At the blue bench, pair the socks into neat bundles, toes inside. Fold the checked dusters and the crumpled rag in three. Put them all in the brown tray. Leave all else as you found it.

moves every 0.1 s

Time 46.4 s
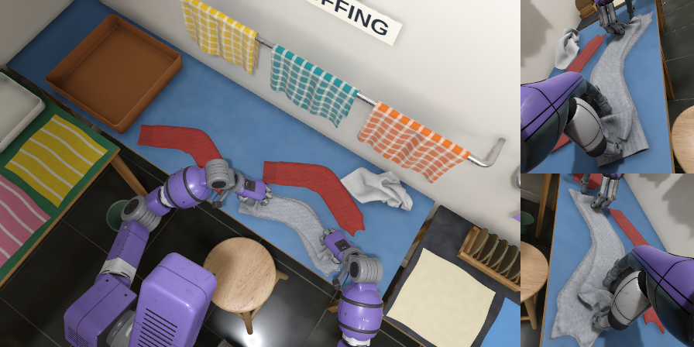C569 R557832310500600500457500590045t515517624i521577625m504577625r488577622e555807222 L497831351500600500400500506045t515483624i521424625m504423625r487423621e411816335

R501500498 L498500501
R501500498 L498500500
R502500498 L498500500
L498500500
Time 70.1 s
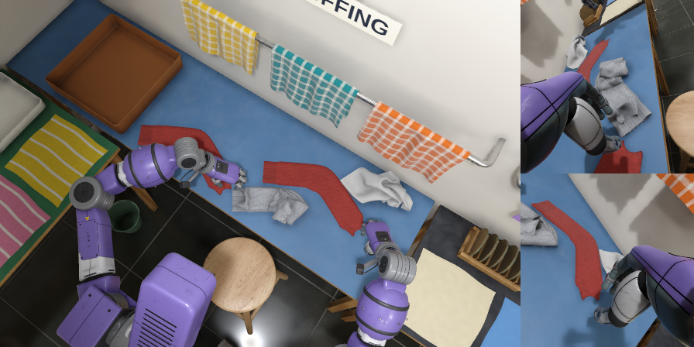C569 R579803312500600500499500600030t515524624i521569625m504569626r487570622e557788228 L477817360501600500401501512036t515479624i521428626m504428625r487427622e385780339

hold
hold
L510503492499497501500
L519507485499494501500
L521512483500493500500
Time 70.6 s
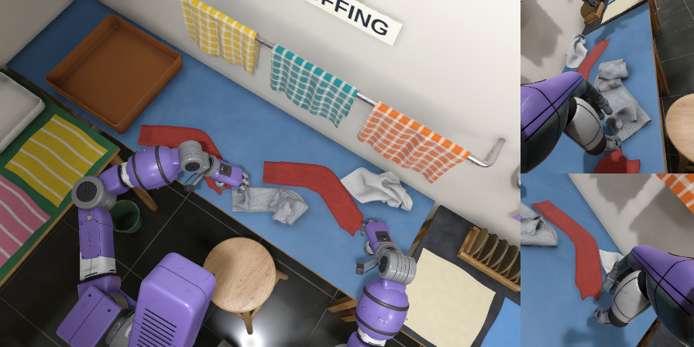C569 R579803312500600500499500600030t515524624i521569625m504569626r487570622e557788228 L481818357500600499400500508036t515479624i521428626m504428625r487427622e387780340

L518514486500494500500
L513516490500494500500
L509518493500495500500e505501501
L505522495500496500500
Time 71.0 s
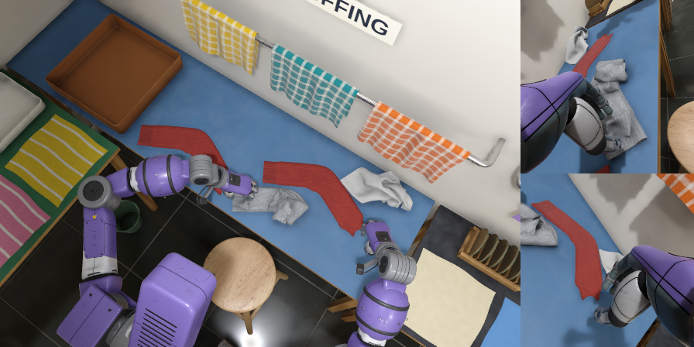C569 R579803312500600500499500600030t515524624i521569625m504569626r487570622e557788228 L487825352500600499400500499036t515479624i521428626m504428625r487427622e390781340

L503522498
L501517499500499500500
L501506500
hold
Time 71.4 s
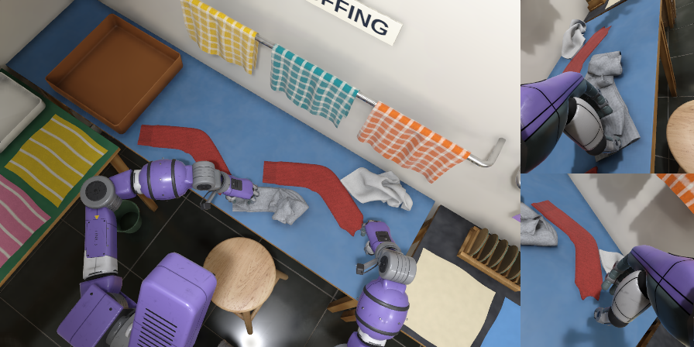C569 R579803312500600500499500600030t515524624i521569625m504569626r487570622e557789228 L487831351499600499400499497036t515479624i521428626m504428625r487427622e390783340

hold
L500500500
L500502500
L500503500
L500504500
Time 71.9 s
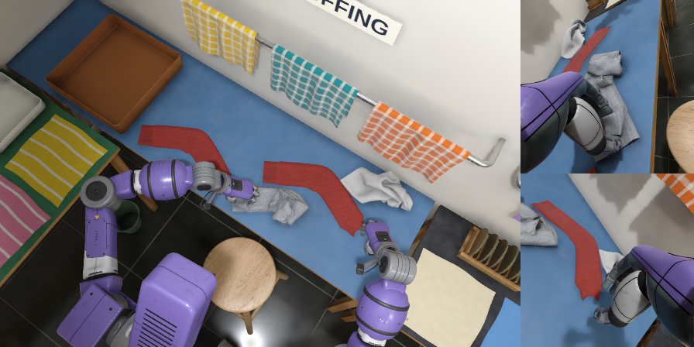C569 R579803312500600500499500600030t515524624i521569625m504569626r487570622e557789228 L487832351500600500400500497036t515479624i521428626m504428625r487427622e390784340

L500504500
L500504500
L500503500
L499504500
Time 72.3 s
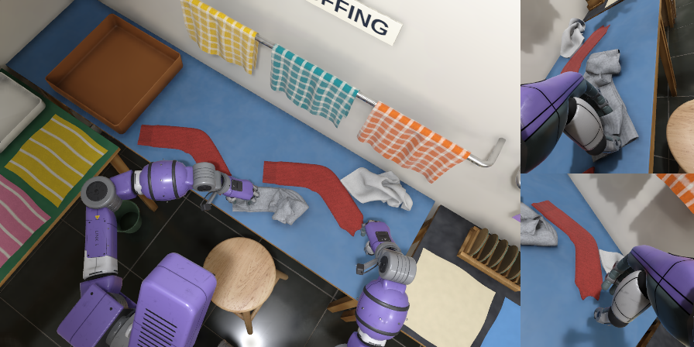C569 R579803312500600500499500600030t515524624i521569625m504569626r487570622e557789228 L488833351500600500400500497036t515479624i521428626m504428625r487427622e390784340

L499504500
hold
L500504500
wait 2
Lt500498500i500502500m500501501r500502500
L500503500t500494500i500505500m500504500r500505500
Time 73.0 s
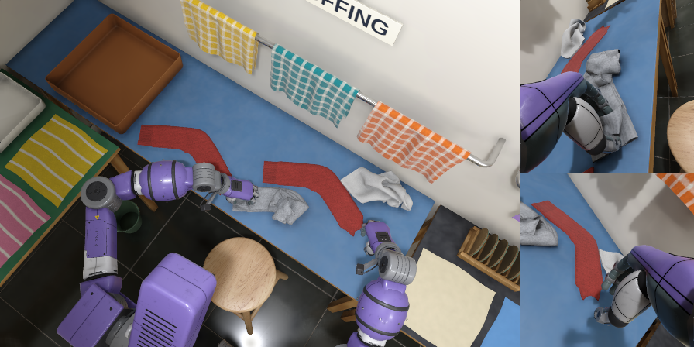C569 R579803312500600500499500600030t515524624i521569625m504569626r487570622e557789228 L488833351500600500400500497035t515479624i521428625m504429625r487428622e390785340

L502503500m500504500
L503504500t500495500i500505500m500505500r500505500
L503504500t500496500i500505500m500504500r500505500
L503504500t500496500i500505500m500504501r500505500
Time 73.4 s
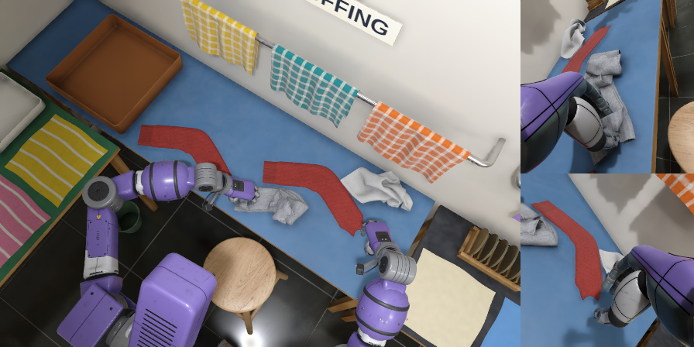C569 R579803312500600500499500600030t515524624i521569625m504569626r487570622e557789228 L489833351500600500400500497024t515473624i521434625m504434625r487434622e391785341

L503504500t500496500i500505500m500504501r500505500
L503504500t500496500i500505500m500504501r500505500
L503504500t500496500i500505500m500504500r500505500
L503504500t499495500i500505500m500505500r500505500
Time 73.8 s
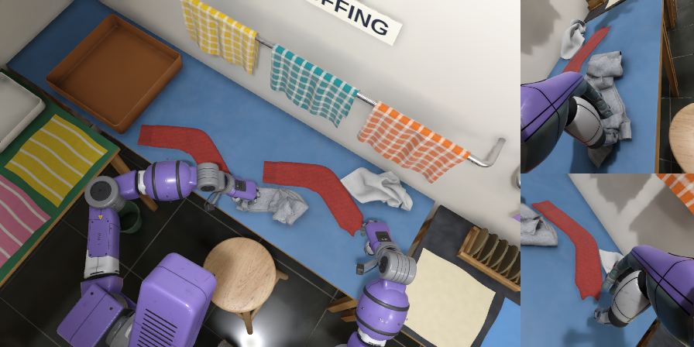C569 R579803312500600500499500600030t515524624i521569625m504569626r487570622e557789228 L491833351500600500400500497012t516468625i521441625m504441625r487441622e393785341

L502504500t499495500i500505500m500504500r500505500
L502504500t500494500i500505500m500504501r500505500
L503505500t500493499i500505500m500504500r500506500
Lt500492499i500506500m500505500r500506500
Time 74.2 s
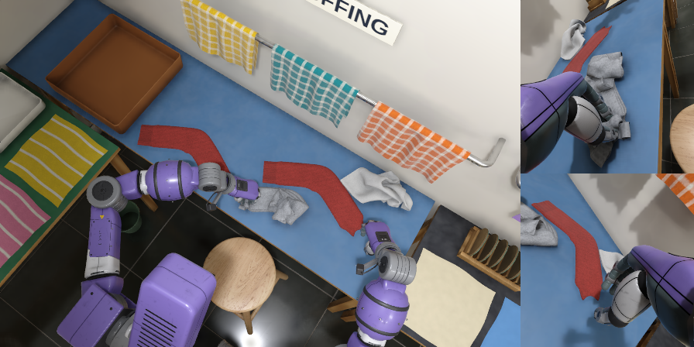C569 R579803312500600500499500600030t515524624i521569625m504569626r487570622e557789228 L492833351500600500400500497005t515466625i521446626m504446625r487447622e394785341

L501504500t500497499i500506499m500505500r500506500
Li500507498m500505500r501505500
Li500502499m500506500
L499505500t500490497i500504498m500501499
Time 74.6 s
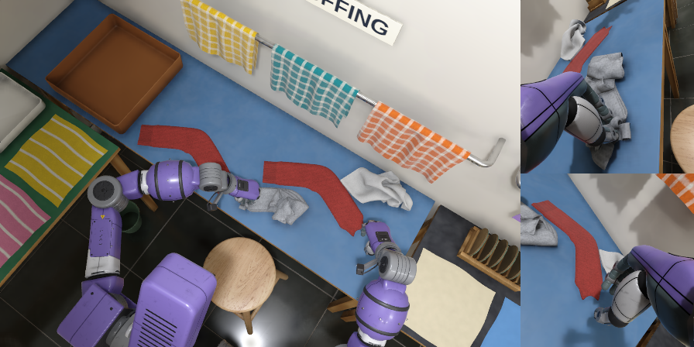C569 R579803312500600500499500600030t515524624i521569625m504569626r487570622e557789228 L492833351500600500400500497004t516468626i521449626m504450626r488453622e395785341

Lt502475492i499511496m501504497
Lt504462483i498519491m501508494
L501499500500500500500t504458479i497523488m501510494
L502494499499501500500
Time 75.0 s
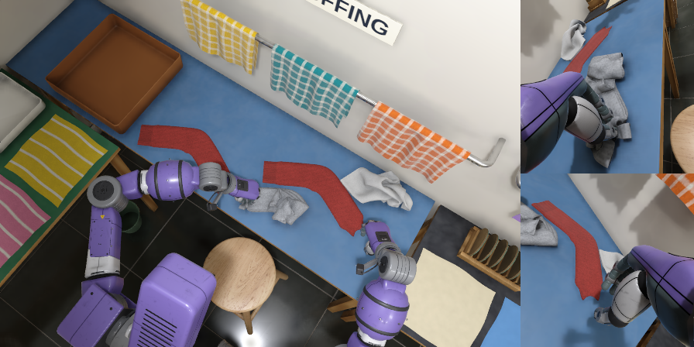C569 R579803312500600500499500600030t515524624i521569625m504569626r487570622e557789228 L492832351500600500400500497000t516464625i522448626m505450625r488453622e395785341

L503488498499503499500
L506479497500504497500t504461479
L509470496500505496500
L511466496500505496500
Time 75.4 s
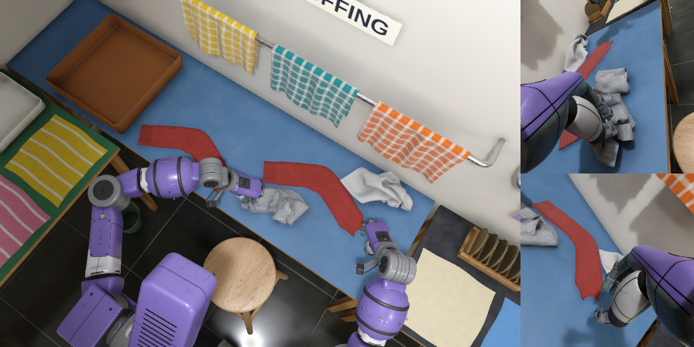C569 R579803312500600500499500600030t515524624i521569625m504569626r487570622e557788228 L495823350504600499400504503000t517462625i522447626m505449625r488453622e396783341

L512467496500505495500
L513469496499506494500e510489500
L514468495499507494500e512491500
L516469495499507493500e514492500
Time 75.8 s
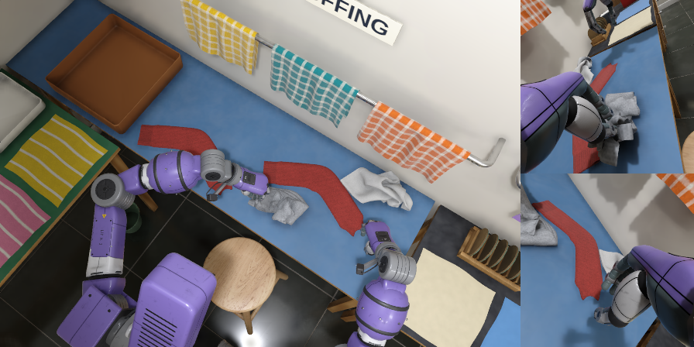C569 R579803312500600500499500600030t515524624i521569625m504569626r487570622e557789228 L501809348512599497401512512000t517462625i522447626m505449625r488453622e400779341

L518470494499507493500
L519470495498507493500
L519471494498507493500
L519471494498507493500i496525488
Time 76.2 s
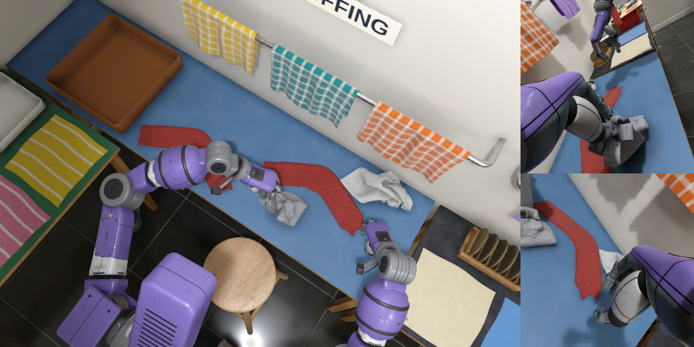C569 R579803312500600500499500600030t515524624i521569625m504569626r487570622e557788228 L509797346522597493405523522000t517462624i522447626m505449625r488453622e407777341

L517470495499507493500
L514469496499507493500
L510469496499507493500
L506469497498506492500e510492498
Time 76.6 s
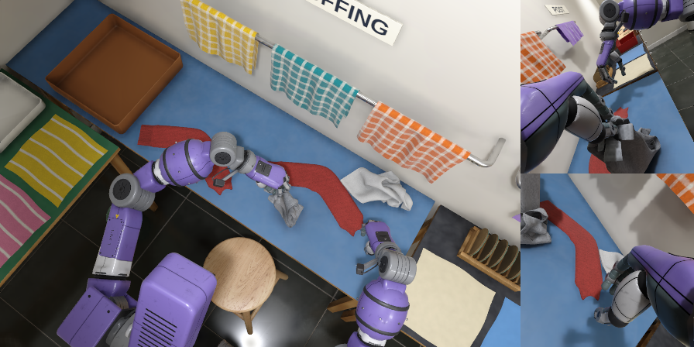C569 R579803312500600500499500600030t515524624i521569625m504569626r487570622e557789228 L515786344529595490410531530000t517461624i522447627m505449625r488453622e414775339

L503468498497505493500t503463480e506491497
L501467498497504493500e508491498
L502467497497504493500e508491497
L502467498497504493500
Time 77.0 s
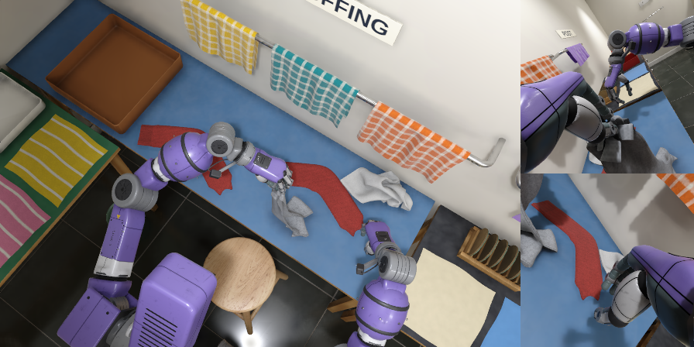C569 R579803312500600500499500600030t515524624i521569625m504569626r487570622e557789228 L516772342537591483415541534000t517461624i522447627m505449625r488453622e417772338

L501465499497504493500
L500467499497504494500
L500466499497504494500
L500464498497504493500
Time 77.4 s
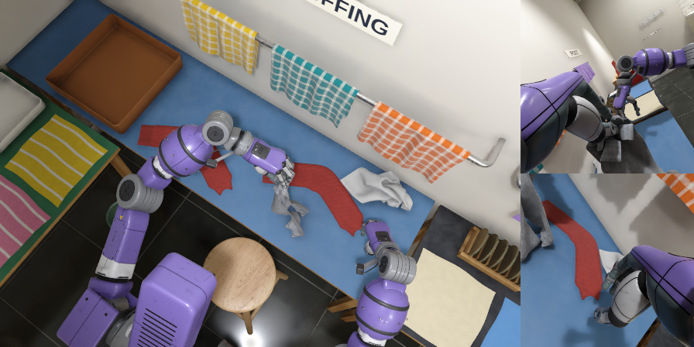C569 R579803312500600500499500600030t515524624i521569625m504569626r487570622e557789228 L516758342545587477422550537000t517461624i522446627m505449625r488453622e422767336

L500465499497503493500
L500467499498503494500
L500471499498503495500
L500477500498503495500
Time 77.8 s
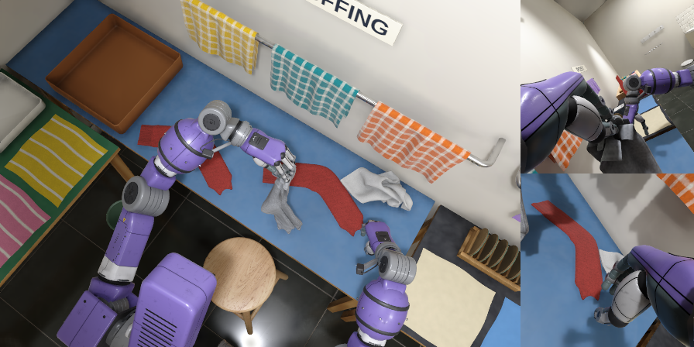C569 R579803312500600500499500600030t515524624i521569625m504569626r487570622e557788228 L517743341551581471429559538000t517461624i522446627m505449625r488453622e427761332

L499483501498502496500
L499490500
hold
hold
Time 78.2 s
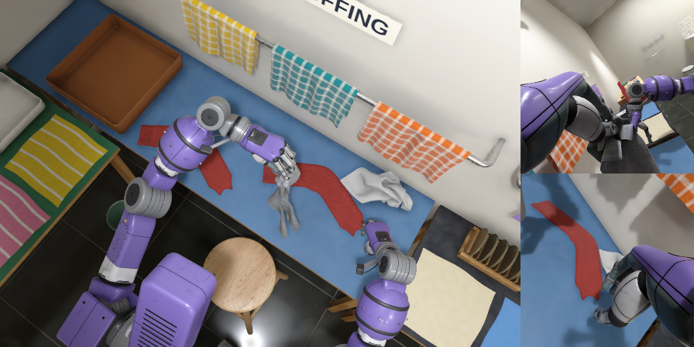C569 R579803312500600500499500600030t515524624i521569625m504569626r487570622e557788228 L516739341553579469431561539000t518461624i522446627m505449625r488453622e430758331

hold
hold
hold
hold
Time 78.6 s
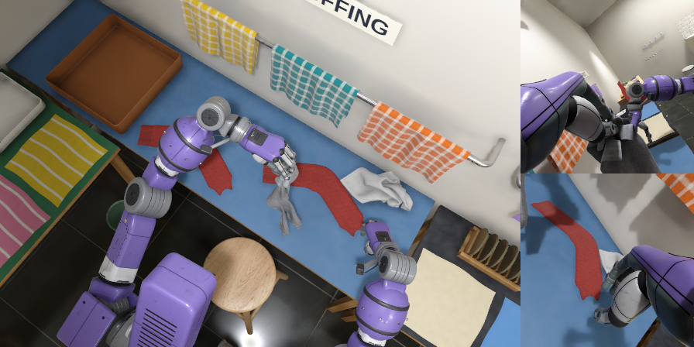C569 R579803312500600500499500600030t515524624i521569625m504569626r487570622e557788228 L516739341553579470431561539000t518461624i522446627m505449625r488453622e430759331

hold
hold
hold
hold
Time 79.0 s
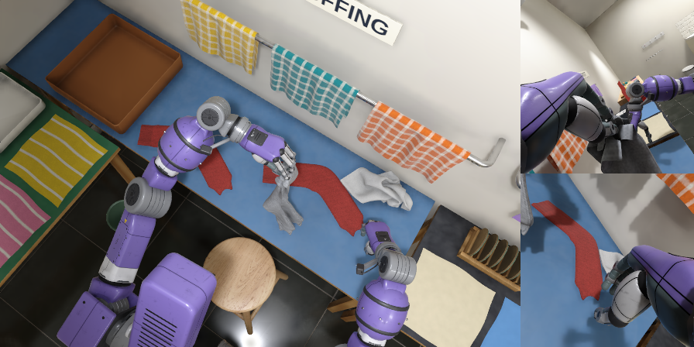C569 R579803312500600500499500600030t515524624i521569625m504569626r487570622e557788228 L516739341553579470431561539000t518461624i522446627m505449625r488453622e430759331

hold
hold
hold
hold
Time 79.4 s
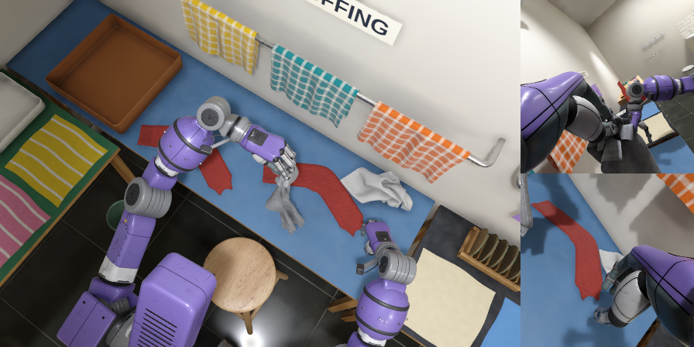C569 R579803312500600500499500600030t515524624i521569625m504569626r487570622e557788228 L516739341553579470431561539000t518461624i522446627m505449625r488453622e430759331

hold
hold
hold
hold
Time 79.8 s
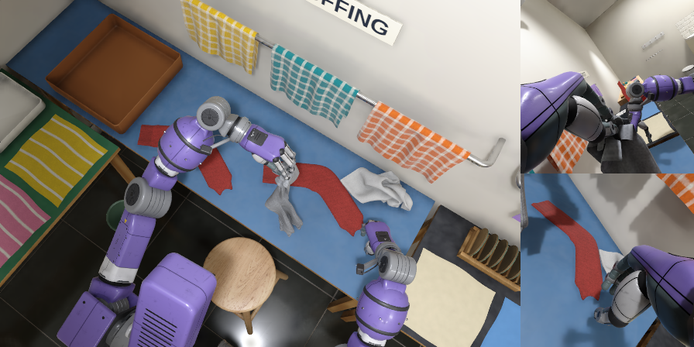C569 R579803312500600500499500600030t515524624i521569625m504569626r487570622e557788228 L516739341553579470431561539000t518461624i522446627m505449625r488453622e430759331

hold
hold
hold
hold
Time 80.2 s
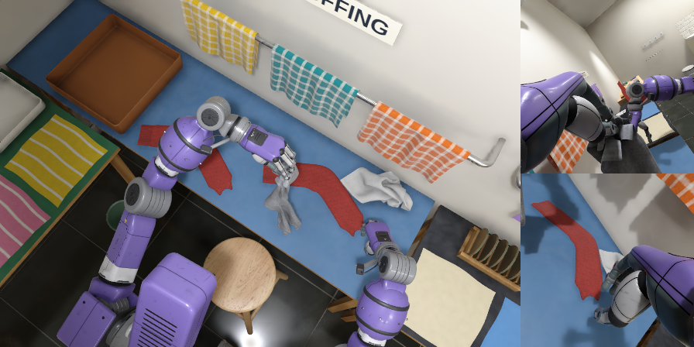C569 R579803312500600500499500600030t515524624i521569625m504569626r487570622e557788228 L516739341553579470431561539000t518461624i522446627m505449625r488453622e430759331

hold
hold
hold
hold
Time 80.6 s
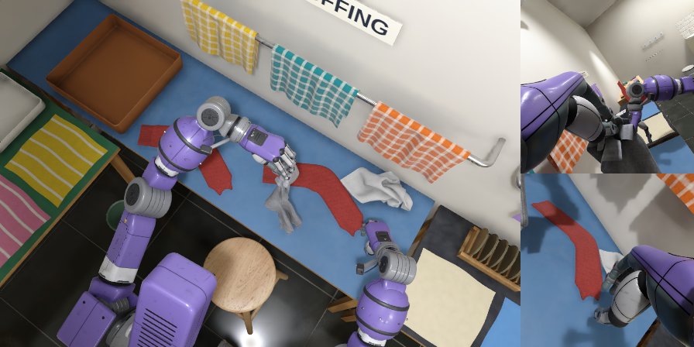C569 R579803312500600500499500600030t515524624i521569625m504569626r487570622e557788228 L516739341553579470431561539000t518461624i522446627m505449625r488453622e430759331

hold
hold
hold
hold
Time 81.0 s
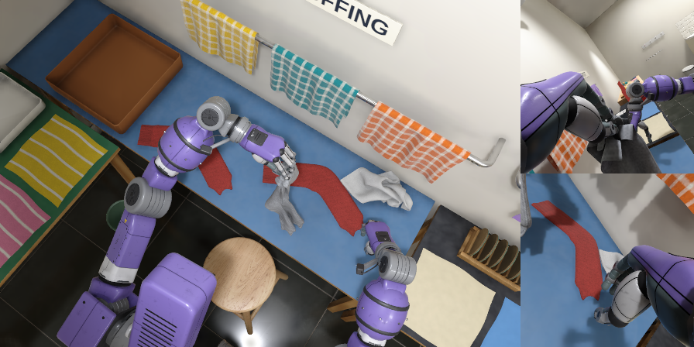C569 R579803312500600500499500600030t515524624i521569625m504569626r487570622e557788228 L516739341553579470431561539000t518461624i522446627m505449625r488453622e430759331

hold
hold
hold
hold
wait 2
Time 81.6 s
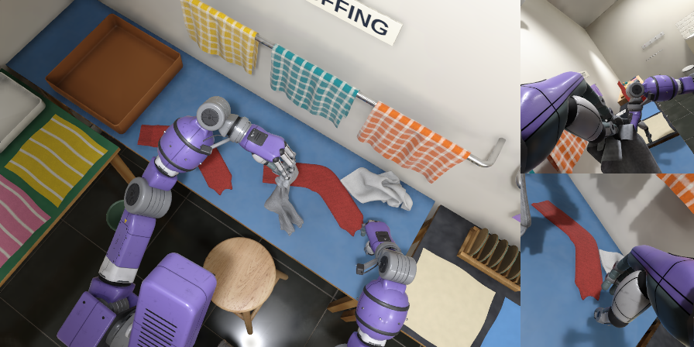C569 R579803312500600500499500600030t515524624i521569625m504569626r487570622e557788228 L516739341553579470431561539000t518461624i522446627m505449625r488453622e430759331

hold
hold
hold
hold
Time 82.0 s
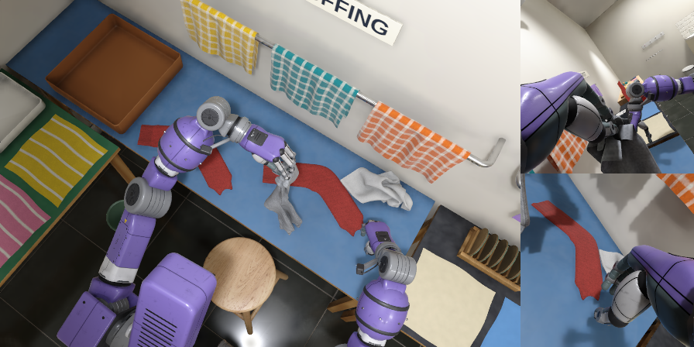C569 R579803312500600500499500600030t515524624i521569625m504569626r487570622e557788228 L516739341553579470431561539000t518461624i522446627m505449625r488453622e430759331

hold
hold
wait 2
L497500496e493500504
L494500491e484505507
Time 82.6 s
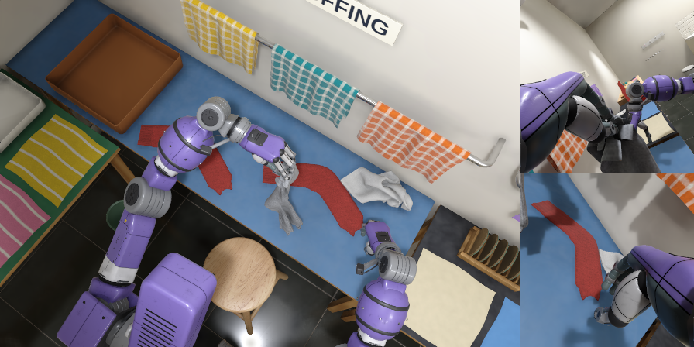C569 R579803312500600500499500600030t515524624i521569625m504569626r487570622e557789228 L516739340553579470431561539000t518461624i522446627m505449625r488453622e429759331

L491500485e479507510
L489501482
L488501480
L488502481
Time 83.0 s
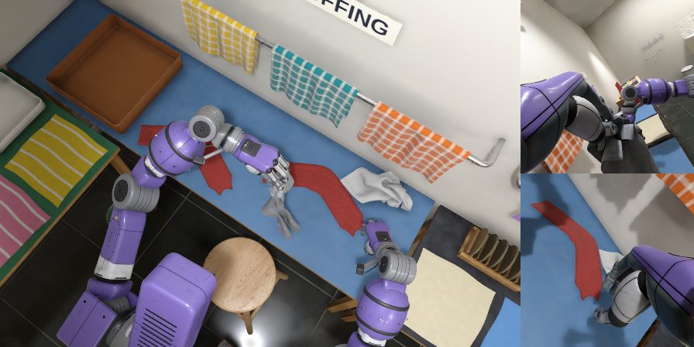C569 R579803312500600500499500600030t515524624i521569625m504569626r487570622e557788228 L512740334553579470431561539000t518461624i522446627m505449625r488453622e420762335

L489502482
L489502483
L490502484
L490502485
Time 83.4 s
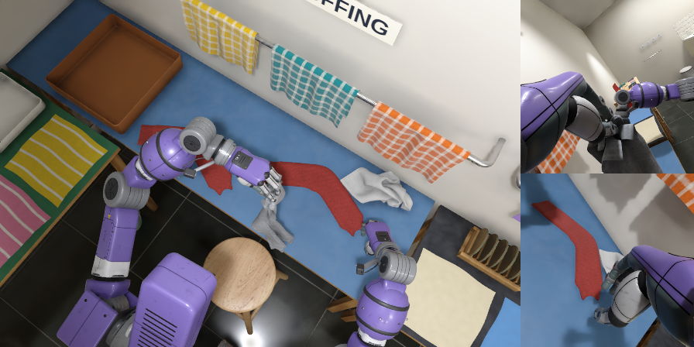C569 R579803312500600500499500600030t515524624i521569625m504569626r487570622e557789228 L507741326553579470431561539000t518461624i522446627m505449625r488453622e413765337

L491503487
L492504488
L493506489500501500500
L493507489
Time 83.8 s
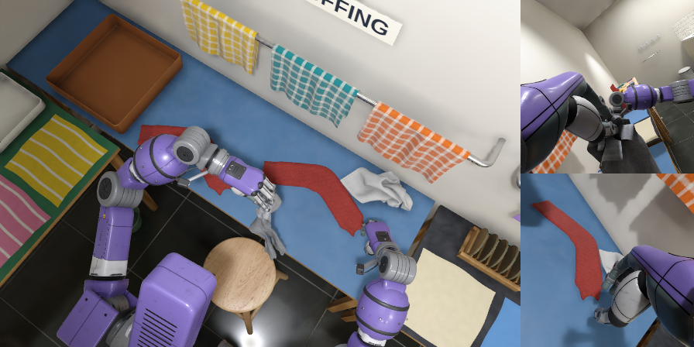C569 R579803312500600500499500600030t515524624i521569625m504569626r487570622e557789228 L504742322553579470431561539000t518461624i522446627m505449625r488453622e408767339

L493511489501500501500e487505502
L493516489e486505502
L493520490e484508503
L494523491500501502500
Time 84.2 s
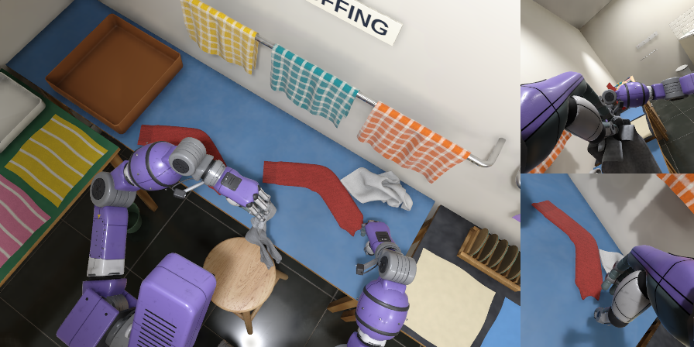C569 R579803312500600500499500600030t515524624i521569625m504569626r487570622e557789228 L501749317552580471430560539000t518461624i522446627m505449625r488453622e402770340

L494521491
L495522492501500502500
L496520495501500501500
L497517496
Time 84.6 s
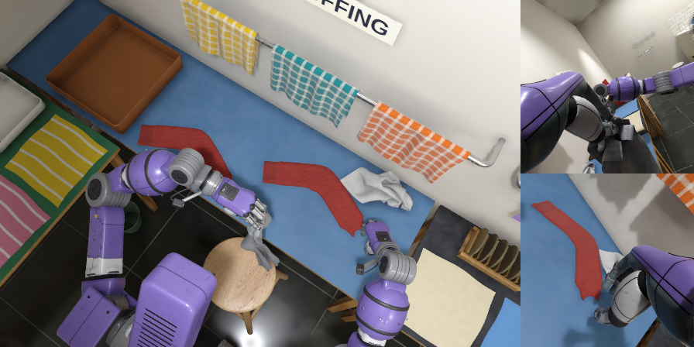C569 R579803312500600500499500600030t515524624i521569625m504569626r487570622e557788228 L499757314550581471429558540000t517461624i522446627m505449625r488453622e398774340

L499513498500500501500
L501509501
L504507507500499501500
L508506511500498500500
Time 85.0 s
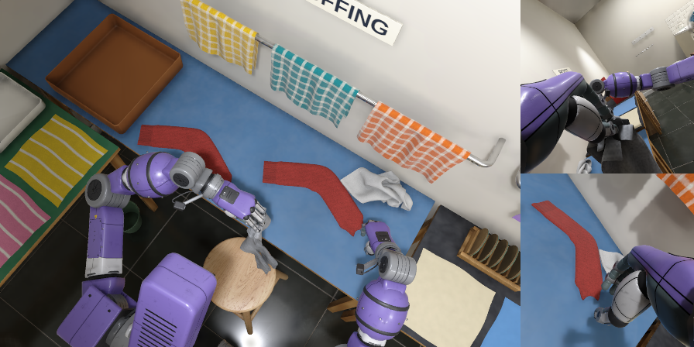C569 R579803312500600500499500600030t515524624i521569625m504569626r487570622e557789228 L499762314550582472428557540000t517461624i522446627m505449625r488453622e398777341

L511505515501498500500
L512504518501498500500e508499500
L513504520e510498500
L514503520500498500500
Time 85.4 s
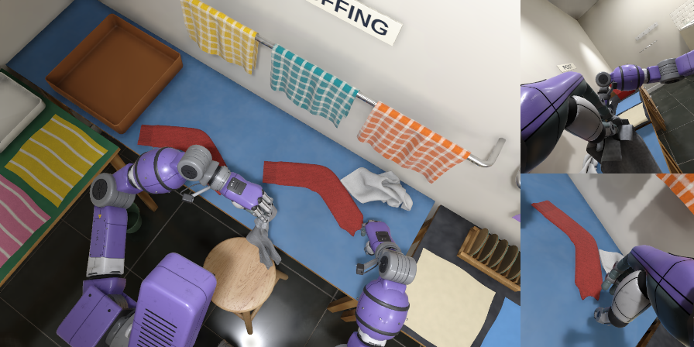C569 R579803312500600500499500600030t515524624i521569625m504569626r487570622e556788228 L503763320550582473427557538000t517461624i522446627m505449625r488453622e401777341

L514503519500498500500
L513501519500498500500
L511500517500497500500
L511500517501497501500
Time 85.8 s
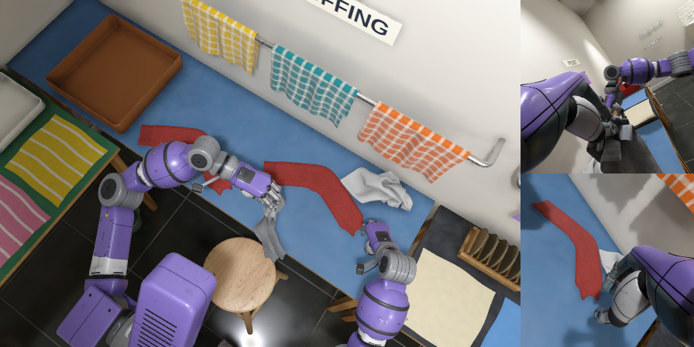C569 R579803312500600500499500600030t515524624i521569625m504569626r487570622e557788228 L509764329551582475426557536000t517461624i522446627m505449625r488453622e407777340

L511501516501497501500
L511501516501497501500
L511500515501496501500
L511499515501496501500
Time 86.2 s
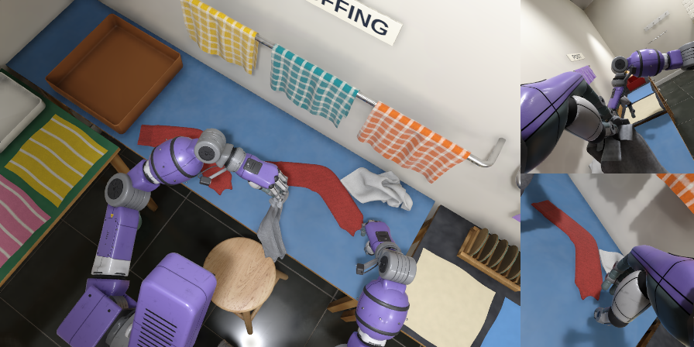C569 R579803312500600500499500600030t515524624i521569625m504569626r487570622e557788228 L514765336551583478424555533000t517461624i522446627m505449625r488453622e412776340

L511500516501497501500e510493497
L511500517500497501500
L510500515500497501500
L510500513501497501500
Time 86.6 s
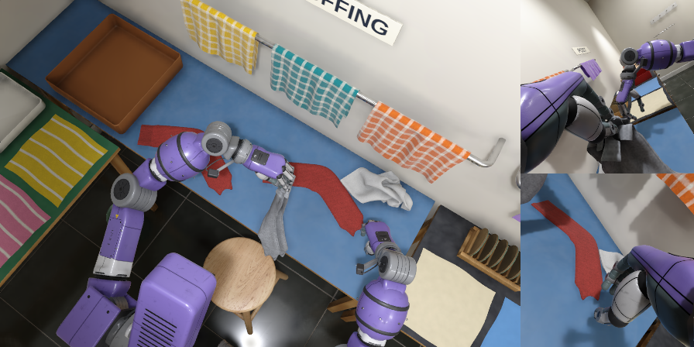C569 R579803312500600500499500600030t515524624i521569625m504569626r487570622e557788228 L518765342550584480422554531000t517461624i522446627m505449625r488453622e417773339

L508500510501497501500
L505500508
L502500505
hold
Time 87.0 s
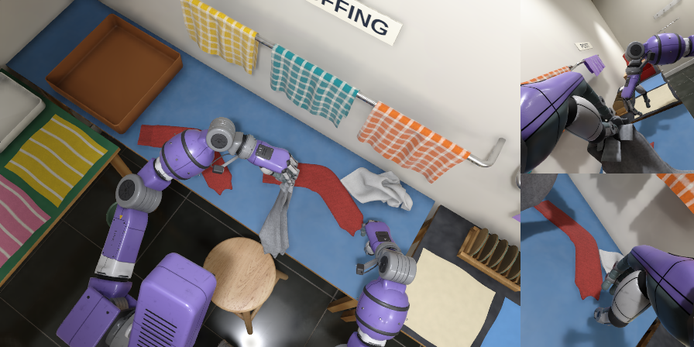C569 R579803312500600500499500600030t515524624i521569625m504569626r487570622e557788228 L521765346550585482420553529000t517461624i522446627m505449625r488453622e420772338

hold
hold
L503500503500497500500
L506500508500495500500
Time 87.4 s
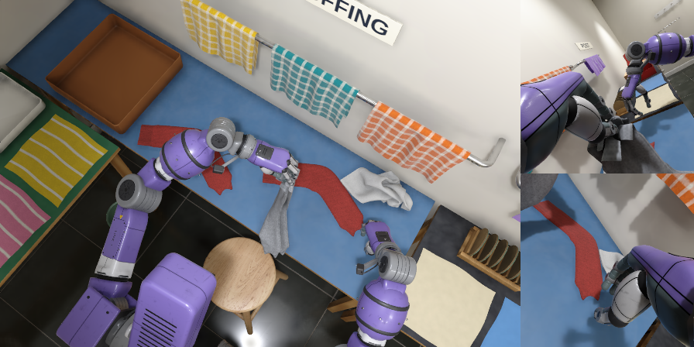C569 R579803312500600500499500600030t515524624i521569625m504569626r487570622e557788228 L521765346550585482420553527000t517461624i522446627m505449625r488453622e420772338

L510501511501493500500
L511502513501491500500
L512503514500489500500
L511503513500489500500
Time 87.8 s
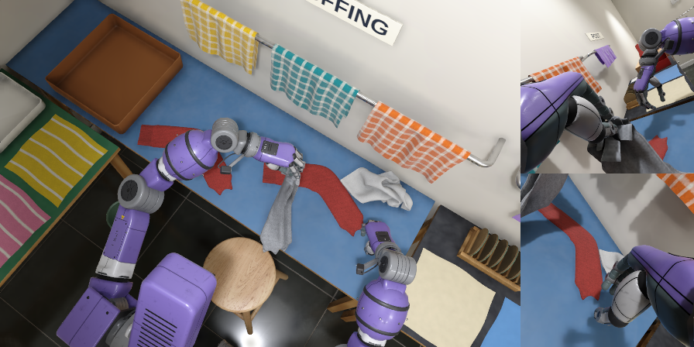C569 R579803312500600500499500600030t515524624i521569625m504569626r487570622e557788228 L525765351551585488417553520000t517461624i522446627m505449625r488453622e422771337

L510504512500489500500
L509505510501490500500
L509508509501490500500e497497500
L508510508500490499500e495498501
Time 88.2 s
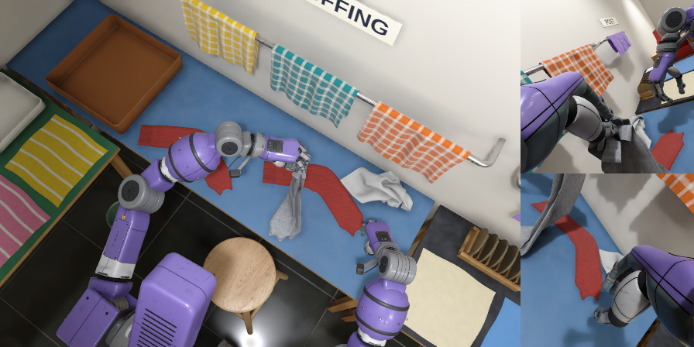C569 R579803312500600500499500600030t515524624i521569625m504569626r487570622e557788228 L529767356552585496415552507000t517461624i522446627m505450625r488453622e422770337

L508514508500489499500e495499502
L507515507500489500500
L507518507500489500500
L507517506500489500500
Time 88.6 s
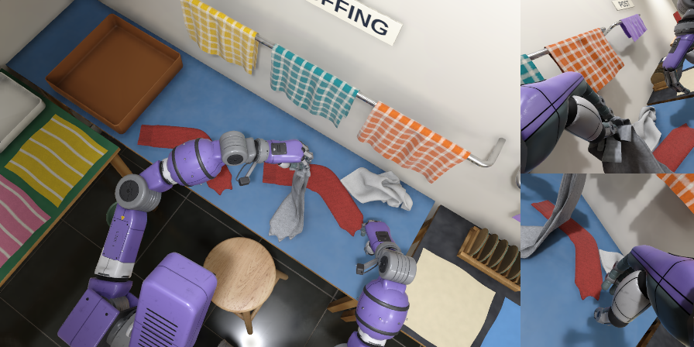C569 R579803312500600500499500600030t515524624i521569625m504569626r487570622e557789228 L533773359552585504415553494000t517460624i522446627m505450625r488453622e420770337

L507519506500490500500
L506518505500490500500
L506518504500490500500
L506516504500489500500
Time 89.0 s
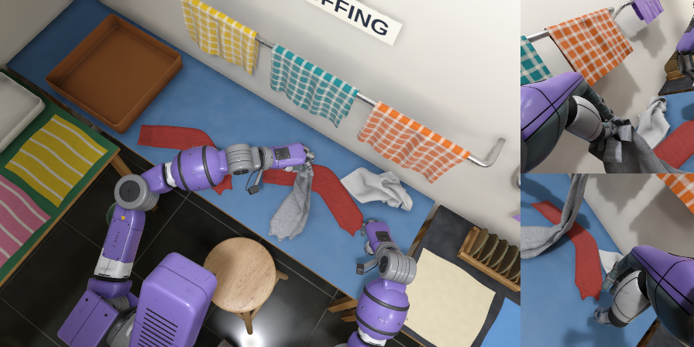C569 R579803312500600500499500600030t515524624i521569625m504569626r487570622e557789228 L535782362551585512417553480000t516460624i522446627m505450625r488453622e419769337

L506516503500489501500
L506516503500490502500e507494497
L506516503500490502500e508496497
L506517502499490501500e509500498
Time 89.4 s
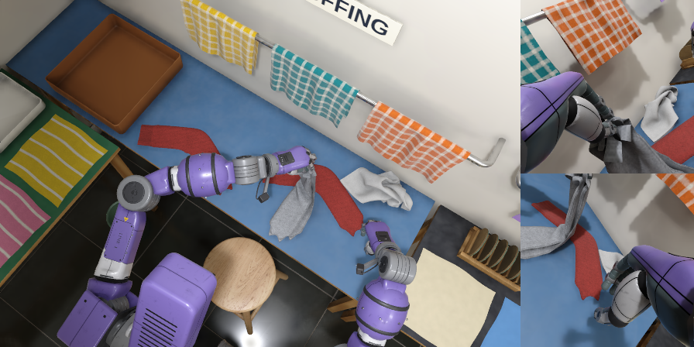C569 R579803312500600500499500600030t515524624i521569625m504569626r487570622e557788228 L538788364548586519420551469000t516460624i522446627m505450625r488453622e422767336

L504517501499490501500e508503499
L504515501500491501500e508503499
L503510501500493501500
L502507500500495500500
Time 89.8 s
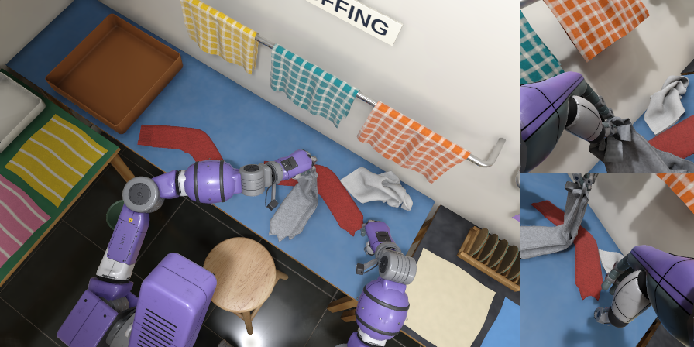C569 R579803312500600500499500600030t515524624i521569625m504569626r487570622e557789228 L539794365544587525424550458000t516460624i522446627m505450625r488453622e425768336

L501504500500497500500
hold
hold
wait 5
L499500496499499501500
